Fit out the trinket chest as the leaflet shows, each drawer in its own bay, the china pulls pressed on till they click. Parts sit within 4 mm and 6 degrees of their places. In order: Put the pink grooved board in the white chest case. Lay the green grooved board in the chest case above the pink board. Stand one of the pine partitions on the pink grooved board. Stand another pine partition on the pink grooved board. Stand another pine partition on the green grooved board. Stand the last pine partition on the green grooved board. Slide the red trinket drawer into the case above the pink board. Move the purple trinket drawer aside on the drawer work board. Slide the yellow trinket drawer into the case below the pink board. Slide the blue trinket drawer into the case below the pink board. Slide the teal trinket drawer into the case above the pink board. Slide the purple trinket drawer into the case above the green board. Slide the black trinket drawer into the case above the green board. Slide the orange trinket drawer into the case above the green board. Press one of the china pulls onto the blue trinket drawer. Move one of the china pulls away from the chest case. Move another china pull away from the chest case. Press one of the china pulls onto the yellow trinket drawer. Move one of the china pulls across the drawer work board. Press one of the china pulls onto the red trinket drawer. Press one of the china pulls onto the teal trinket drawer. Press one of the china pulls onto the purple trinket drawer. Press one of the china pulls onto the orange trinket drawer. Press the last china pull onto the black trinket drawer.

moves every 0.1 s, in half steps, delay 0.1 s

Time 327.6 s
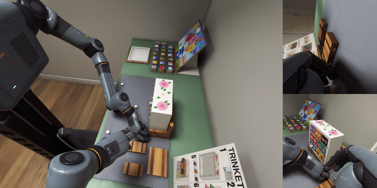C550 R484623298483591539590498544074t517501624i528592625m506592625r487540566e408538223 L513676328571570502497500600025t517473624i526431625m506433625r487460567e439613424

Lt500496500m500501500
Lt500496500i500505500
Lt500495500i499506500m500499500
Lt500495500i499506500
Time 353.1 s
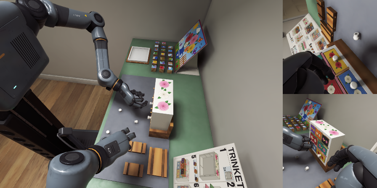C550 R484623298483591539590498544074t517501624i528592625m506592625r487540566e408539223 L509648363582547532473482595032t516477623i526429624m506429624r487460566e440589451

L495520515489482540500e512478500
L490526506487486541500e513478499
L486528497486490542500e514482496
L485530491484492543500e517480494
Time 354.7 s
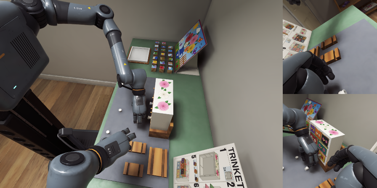C550 R484623298483591539590498544074t517501624i528592625m506592625r487540566e408539223 L501664345498600499484501599032t516477623i526429624m506429624r487460566e457576436

hold
hold
L500518500
L500534500501498497500
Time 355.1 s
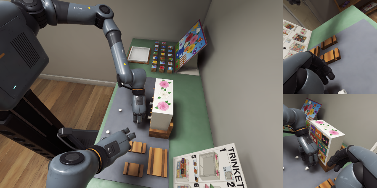C550 R484623298483591539590498544074t517501624i528592625m506592625r487540566e408539223 L501666345498600499484500599032t516477623i526429624m506429624r487460566e457577436

L498544501
L498544501501498497500
L500538500
L500526500e503508489
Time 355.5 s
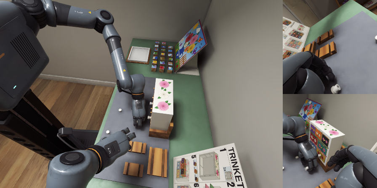C550 R484623298483591539590498544074t517501624i528592625m506592625r487540566e408539223 L501675345499600500482500598032t516477623i526429624m506429624r487460566e457582434

L499512498
hold
hold
hold
Lt500496500i500504500m500505500
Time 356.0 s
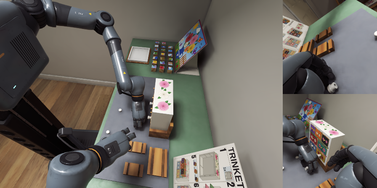C550 R484623298483591539590498544074t517501624i528592625m506592625r487540566e408538223 L501676345499600500483500598032t516477623i526429624m506429624r487460566e457582433

hold
Lt500496500i500504500m500505500
Lt500496500i500504500m500505500
Li500504500m500505500
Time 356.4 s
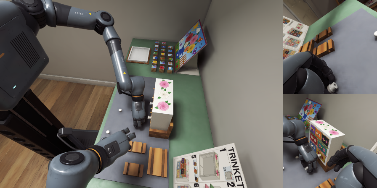C550 R484623298483591539590498544074t517501624i528592625m506592625r487540566e408538223 L501676345499600500483500598022t517473623i525434624m506435624r487460566e457582433

Lt500497500i500504500m500505500
Lt500497500i500504500m500505500
Lt500496500i500504500m500505500
Lt500496500i500504500m500502500
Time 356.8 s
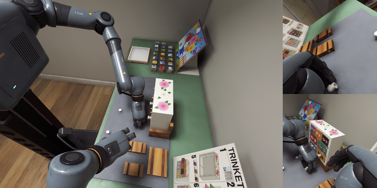C550 R484623298483591539590498544074t517501624i528592625m506592625r487540566e408538223 L501676345499600500483500598014t517470623i525439625m506441625r487460566e457582433

Lt500501500i500505500m500499500
Lt500498499i500501499m500502499
Lt501492498i500502499m500505498r500500499
Lt501488497i500502499m500506498r500500497
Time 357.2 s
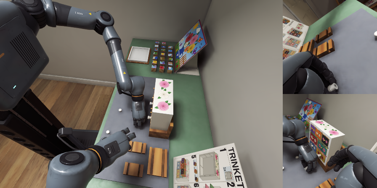C550 R484623298483591539590498544074t517501624i528592625m506592625r487540566e408538223 L501676345499600500483500598012t516470623i525441624m506441625r487460566e457582433

Li500503499
Lt501492498i500505499r500500497
Lr500500497
L500496500i499506498r500500497
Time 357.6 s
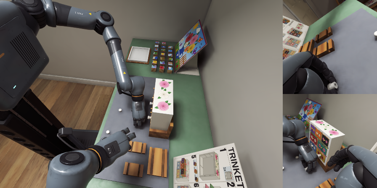C550 R484623298483591539590498544074t517501624i528592625m506592625r487540566e408538223 L501676345499600500482500598008t516467623i525440625m506444624r487459562e457582433

L500492500r500500497
L501484502
L501478502m500502499r500499497
L500474500
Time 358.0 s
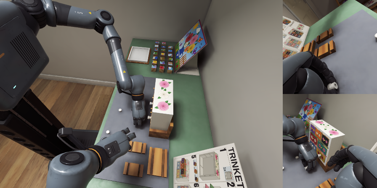C550 R484623298483591539590498544074t517501624i528592625m506592625r487540566e408538223 L501673345500600500482500598008t516467623i525441624m506444624r487459559e457581434

L497476499
L500482500r500499499
hold
hold
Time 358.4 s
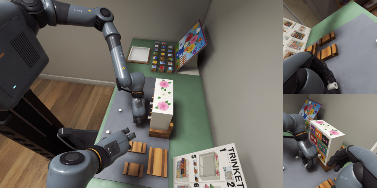C550 R484623298483591539590498544074t517501624i528592625m506592625r487540566e408538223 L501670345500600500482500598008t516467623i525441624m506444624r487458557e457579435

hold
L493474500501492497500
L485446502504480495500
L474430504505470492500t502492498r500499499
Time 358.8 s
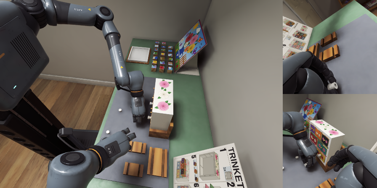C550 R485623298482591539590498544074t517501624i528592625m506592625r487540566e408538223 L500664345501600501476499597008t516467623i525441624m506444624r487458557e456577439

L467432504505460490500t503491497i499507498
L464456503508452486500t503489497m500503499
L464486503508446483500
L466526502507448484500t502489497i499509497m500504499
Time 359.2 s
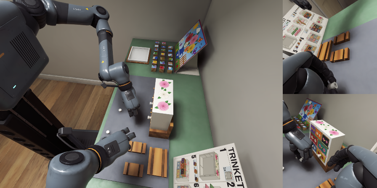C550 R484623298483591539590498544074t517501624i528592625m506592625r487540566e408538223 L493654347510599508444499583008t517466623i525440625m506444624r486457556e447585446

L468556501505454485500
L475574501505464490500
L481576500505476492500
L489562502502488496500t501490498i499508498m500503499
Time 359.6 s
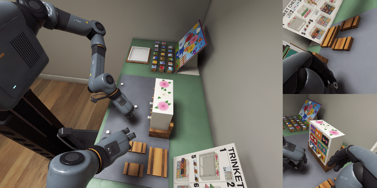C550 R484623298483591539590498544074t517501624i528592625m506592625r487540566e408538223 L487668347515598515424502565007t517466623i525441625m506445624r486457556e439601441

L496544500t501492498i499507498m500502499
L498522501
hold
hold
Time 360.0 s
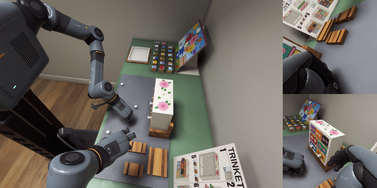C550 R484623298483591539590498544074t517501624i528592625m506592625r487540566e408538223 L487674348515598515423502563008t516467623i525441625m506444624r486457556e438604440

hold
L500504500500498500500e505500497
L502508499500496500500e504502495
L502508499499496498500
L500508500499496498500
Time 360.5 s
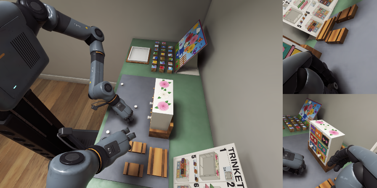C550 R484623298483591539590498544074t517501624i528592625m506592625r487540566e408539223 L487675347515598516421502562008t516467623i525441625m506444624r486457556e438605439

L498508501
L498506501
L500504500
Lt502490497
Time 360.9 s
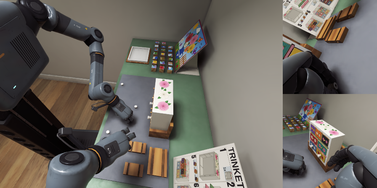C550 R484623298483591539590498544074t517501624i528592625m506592625r487540566e408539223 L487676347515598515421503561008t516467623i525441625m506444624r486457556e437606439

Lt503489497
L498504501t503487496i499507497m500503499
Lt502490497i500505498
Lt500497499i500502499m500501499
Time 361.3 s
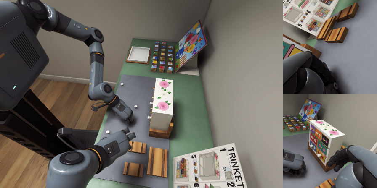C550 R484623298483591539590498544074t517501624i528592625m506592625r487540566e408539223 L487676347515598515421503561007t517467623i525441624m506444624r486457556e437606439

Lt500501500i500500501m500499500
Lt500501500i500499500m500498500
Lt500502500i500498500m500497500
Lt500502500i500497500m500497500
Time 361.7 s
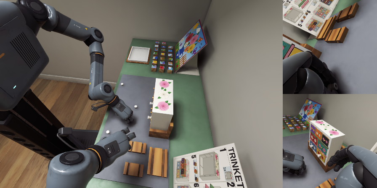C550 R484623298483591539590498544074t517501624i528592625m506592625r487540566e408539223 L487676347515598515421503561011t516469623i525441624m506443624r486457556e437606439

Lt500505500i501493500m500492500r500501502
Lt501509500i501486500m500484500r500502505
Lt501507500i501484500m500483500r500503506
Li501487500m500487500r500502507
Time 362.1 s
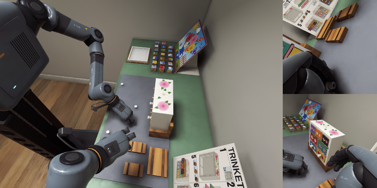C550 R484623298483591539590498544074t517501624i528592625m506592625r487540566e408539223 L487676347515598515421503561030t516476623i526430624m506429624r487459561e437606439

Lt500503500i501492500m500496500r500501505
Li500496501m500503501r500500504
Lt501497500i500499501m500501501
Lt501492499i500503501m500502500r500499499
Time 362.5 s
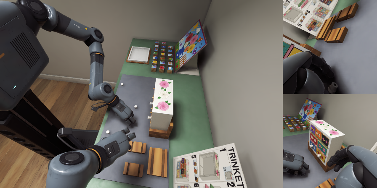C550 R484623298483591539590498544074t517501624i528592625m506592625r487540566e408539223 L487676347515598515421503561036t517477623i526424624m506426625r487460566e437606439

Lt501486497i500506499m500504498r500500497
Lr500500497
Lt500494498i500506499m500503499r500500497
L498496501t499512503i500502501m500500502r500500503
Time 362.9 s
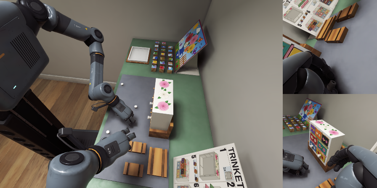C550 R484623298483591539590498544074t517501624i528592625m506592625r487540566e408539223 L487676347515598515421503561019t518464621i526428624m506430623r487460563e437606439

L498486501
L501472502
L500464500t500504500
L502462499
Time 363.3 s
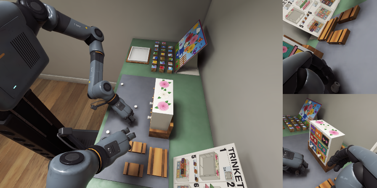C550 R484623298483591539590498544074t517501624i528592625m506592625r487540566e408539223 L487671347515598515421503561031t516477624i526429625m506429625r487460567e438604440

L502462499
L500470500
L498480501
L500490500
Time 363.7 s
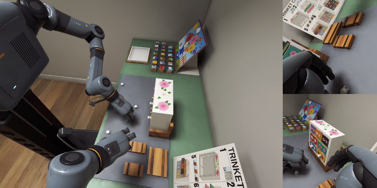C550 R484623298483591539590498544074t517501624i528592625m506592625r487540566e408539223 L487665347515598516421503561032t517477623i526429625m506429625r487460567e439602442

hold
hold
hold
hold
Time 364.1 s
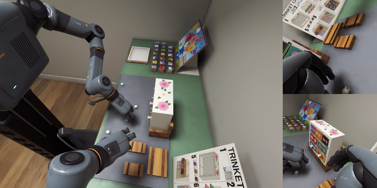C550 R484623298483591539590498544074t517501624i528592625m506592625r487540566e408539223 L487665347515598516421503561032t517477623i526429625m506429625r487460567e439602441

hold
hold
hold
hold
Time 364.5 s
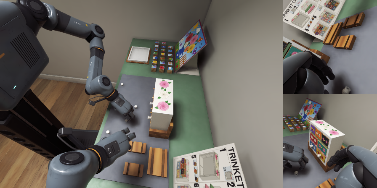C550 R484623298483591539590498544074t517501624i528592625m506592625r487540566e408539223 L487665347515598516421503561032t517477623i526429625m506429625r487460567e439602441

hold
L501474502493498504500e506482513
L503448505484496512500
L506434510474494519500
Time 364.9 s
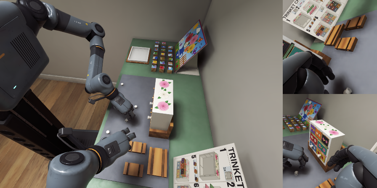C550 R484623298483591539590498544074t517501624i528592625m506592625r487540566e408539223 L487659347511599510420503560032t517477623i526429625m506429625r487460567e440599444

L506438513465492524500
L507462515460492527500
L508492514458490531500
L508532514460490530500
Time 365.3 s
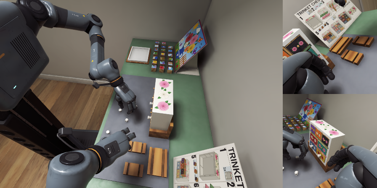C550 R484623298483591539590498544074t517501624i528592625m506592625r487540566e408539223 L488651349491598482416502553032t517477623i526429625m506429625r487460567e435592453

L507560512462492526500
L505568509469494519500
L504560507480494513500e492514495
L500536504490496506500e498506497
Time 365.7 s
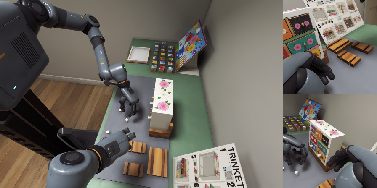C550 R484623298483591539590498544074t517501624i528592625m506592625r487540566e408539223 L489664351478588459413500549032t517477623i526429625m506429625r487460567e431595454

Le499504498
hold
hold
L500500500
hold
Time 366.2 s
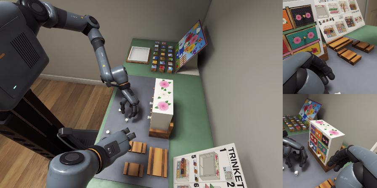C550 R484623298483591539590498544074t517501624i528592625m506592625r487540566e408539223 L489665351477588458412501548032t517477623i526429625m506429625r487460567e430596454

L499508498
L498522497500498500500
L497534495
L496540493500496500500
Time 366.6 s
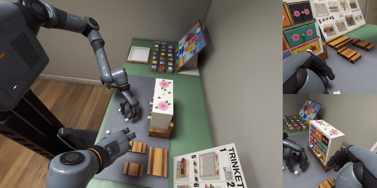C550 R484623298483591539590498544074t517501624i528592625m506592625r487540566e408539223 L488670350478588458412500547032t517477623i526429625m506429625r487460567e429599452

L496536493
L497528495
L499518498
hold
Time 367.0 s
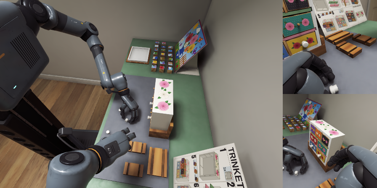C550 R484623298483591539590498544074t517501624i528592625m506592625r487540566e408539223 L488675349478588457411501546031t517477623i526429625m506430624r487460567e428604450

L498504501501500502500m500499500
hold
hold
L498504501t500495501i499505500m500504501
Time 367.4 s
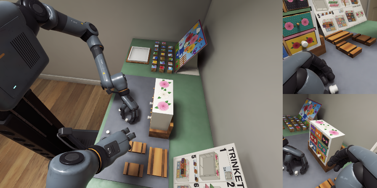C550 R484623298483591539590498544074t517501624i528592625m506592625r487540566e408539223 L488675349478588457411501546031t517477623i526429625m506430624r487460567e428604450

Lt500496500
Lt500495500i499506500
Lt500495500i499506500m500506500
Li499506500
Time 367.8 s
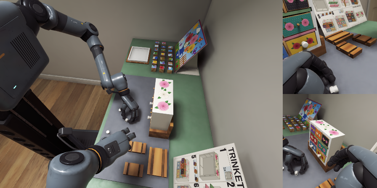C550 R484623298483591539590498544074t517501624i528592625m506592625r487540566e408539223 L488675349479588457411501546021t517472624i525436625m506432625r487460567e428604450

Lt500496500i499506500m500506500
Lt500495500i499506500m500506500
Lt500495500i499506500m500507500
Lt500495500i499507500m500507499
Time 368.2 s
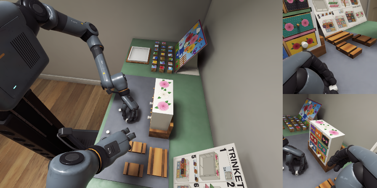C550 R484623298483591539590498544074t517501624i528592625m506592625r487540566e408539223 L488675348479588457411501546011t517467624i524443625m506436626r487460567e428604450

Lt500500499i500502499m500507499
Lm500507499
Lt501494498i499506498m500502499
Lt501489498i499507499r500500498
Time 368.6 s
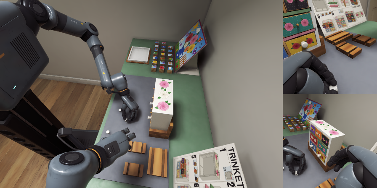C550 R484623298483591539590498544074t517501624i528592625m506592625r487540566e408539223 L488675348478588457411501546008t516468623i524445625m506441625r487460567e428604450

Lm500502498r500500497
hold
Lt501492498i499507497r500500497
L499504503m500503499
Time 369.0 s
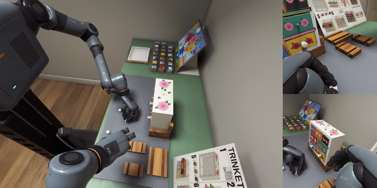C550 R484623298483591539590498544074t517501624i528592625m506592625r487540566e408539223 L488675348478588457411501546005t516465624i524446626m506441624r487460563e428603450

L499498503
L499490503
L499480503
L500474500
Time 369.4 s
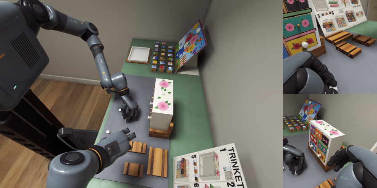C550 R484623298483591539590498544074t517501624i528592625m506592625r487540566e408539223 L488673349478588457411500546005t516465624i524447625m506441625r487460562e428602451

L500476500
L500482500t501495498i500503499m500502499r500499499
Lt501494498m500502499r500499498
Lt500498501i500499501m500503501r500500505
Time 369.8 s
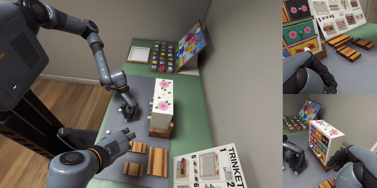C550 R484623298483591539590498544074t517501624i528592625m506592625r487540566e408539223 L488669349478588457411500546000t517460622i524449624m506444623r487459561e428601452

Lt500499501r500501506
Lt500498501m500503501
Lt501497499i500503499m500501500r500500501
Lt501491497i500505498m500503498r500500498
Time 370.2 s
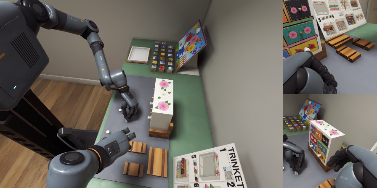C550 R484623298483591539590498544074t517501624i528592625m506592625r487540566e408539223 L488669349478588457411500546000t516460624i524448625m506447624r487460567e428601452

Lt502488495i499507497m500504497r500500497
Lt501496499i500502499m500501500r500500497
Lr500500497
Lt501500500i500498500m500501499
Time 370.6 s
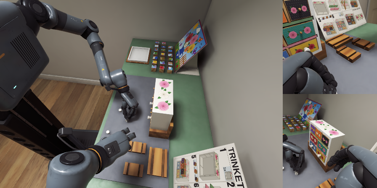C550 R484623298483591539590498544074t517501624i528592625m506592625r487540566e408539223 L488669349478588457411500546000t516459623i524448625m506448624r487460563e428601452

Lt500514503i501484503m500508490r500500499
Lt499527503i503469503m500513472r500500502
Lt499542501i504457500m500508460r500500504
Lt501535498m500499465r500500504
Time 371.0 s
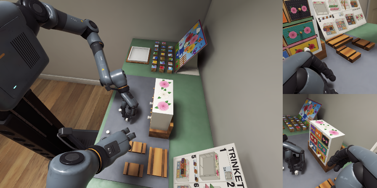C550 R484623298483591539590498544074t517501624i528592625m506592625r487540566e408539223 L488669349478588457411500546029t516484627i527417628m506461595r487460564e428601452

Lt501528495i502478495m500496482
Lt501515496
Lm500499497
Lm500499498
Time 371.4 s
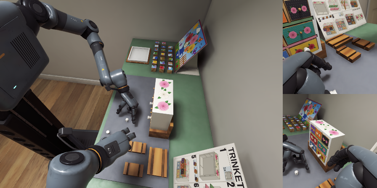C550 R484623298483591539590498544074t517501624i528592625m506592625r487540566e408539223 L488669349478588457411500546067t517512622i529399625m506457576r487460566e428601452

hold
hold
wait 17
L504500507493498511500t500495502i500499500
L507502512488496522500t500487502i500504500
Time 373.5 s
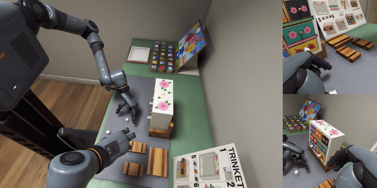C550 R484623298483591539590498544074t517501624i528592625m506592625r487540566e408539223 L488669349475586455411498546068t517512622i529399625m506456575r487460566e430599452

L512502516484494524500t500483502i499510500
L512502516486494523500t500487500i499511499
L508500509491496515500t500491499i499510499
Lt500490500i499511500
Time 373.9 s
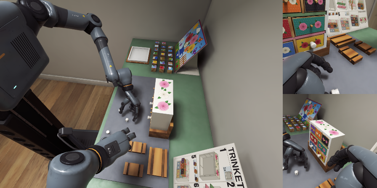C550 R484623298483591539590498544074t517501624i528592625m506592625r487540566e408539223 L490669352465576446410489543044t517494624i527411625m506456575r487460566e436592453

Lt500487500i499513500
Lt500487500i499513500
Li499511500
Lt500495500i500505500
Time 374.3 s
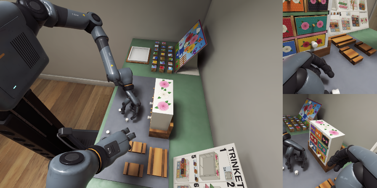C550 R484623298483591539590498544074t517501624i528592625m506592625r487540566e408539223 L490669352464576446410488543022t517480624i526427625m506456575r487460566e436592453

Lt500501500i500503500
Lt500499500
L497504499t500498499i500505499m500500499
L496516498500498500500t500499500i500501500m500500499
L495526496499496498500t500495499i500505499r500500499
